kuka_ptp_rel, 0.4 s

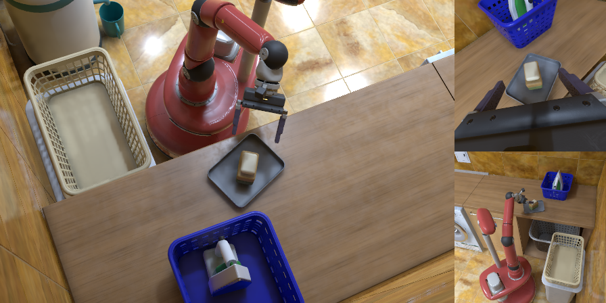R joints -56 -4 0 68 -34 76 -140, 408 293 1046, 77 16 -62, 21 -98 1, 110. Torso joints 187. Camera 1032 299 2496, -35 -4 -94, -36 93 10

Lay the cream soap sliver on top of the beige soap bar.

END
